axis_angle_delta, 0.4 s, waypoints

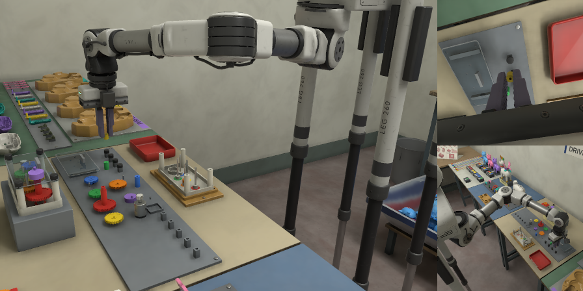R 738 -220 75, 1 -1 -100, -100 1 -1, 11. Base. Camera 1036 792 457, -50 -78 -38, -85 53 3

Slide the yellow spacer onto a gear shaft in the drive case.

position: -7.4 14.0 2.0; rotation: 0.27 0.95 0.16 0.4; gripper: 0.0
